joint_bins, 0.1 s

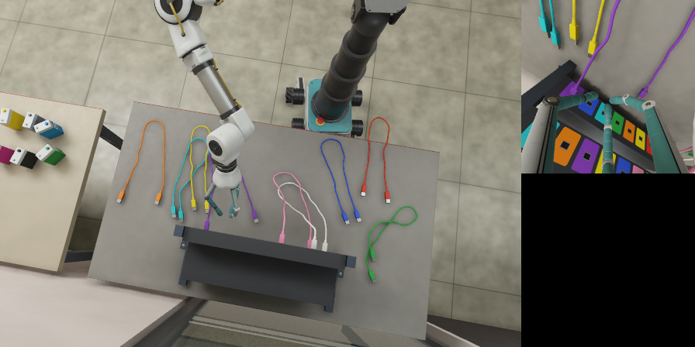R joints 36 70 -67 104 35 -40 -40, 620 -439 93, 59 0 -81, -5 100 -3, 18, tips 0 -29 200, 8 5 200, -7 3 199. Torso joints 542. Base. Camera 712 -332 1218, -20 -1 -98, -3 100 0

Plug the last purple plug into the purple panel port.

128 124 125 127 128 132 119 26 128 128 128 128 128 128 128 128 128 128 128 128 128
